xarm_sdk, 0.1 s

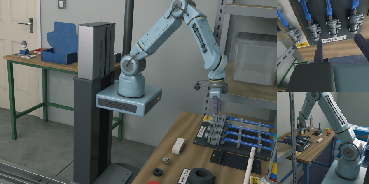R 555 -212 122, 21 0 -98, 0 -100 0, 72. Base. Camera 639 -1493 566, -32 89 -31, 93 36 7
arm.set_servo_cartesian([555.0, -212.2, 122.2, 179.7, -12.0, -0.1])
arm.set_gripper_position(850)
base.move(0.0, 0.0, 0.0)

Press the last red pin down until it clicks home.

finish()
